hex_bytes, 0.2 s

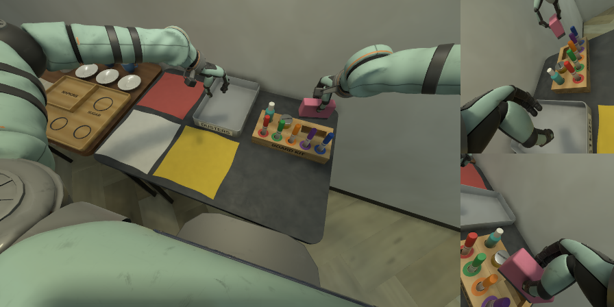R 254 409 402, 0 100 -1, 8 1 100, 26, tips 12 19 104, 17 58 105, 4 58 105. L -50 437 487, 0 100 0, -87 0 -48, 34, tips 12 -16 104, 17 -63 105, 3 -62 105. Base. Head 17 57. Camera 639, -1 87 50, 100 1 0

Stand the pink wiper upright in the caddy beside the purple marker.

6AA8D18097EE81799DDD8800800800800800800800800800800800800800800800912800800800800800800800800800800800800800800
